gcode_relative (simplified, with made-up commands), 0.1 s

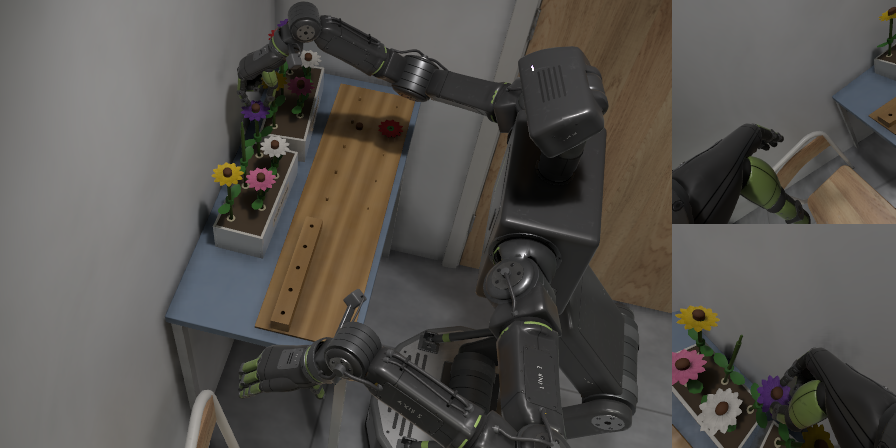R 644 -219 1013, -5 9 -99, 97 26 -2, 13, tips 15 26 124, 15 68 126, 7 42 72, -10 41 65, -22 41 58. L 382 448 1071, 0 0 -100, -100 0 0, 96, tips 15 12 123, 21 -106 124, 4 -106 125, -13 -107 122, -28 -104 102. Base. Camera 221 992 2254, 11 -60 -80, -97 -25 5

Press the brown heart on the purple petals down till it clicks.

T1 G91 G1 X0.0 Y0.2 Z1.1 A-0.1 B-0.2 C0.0 S13.1
T1 M100 (little) 0.8 -1.0 0.9
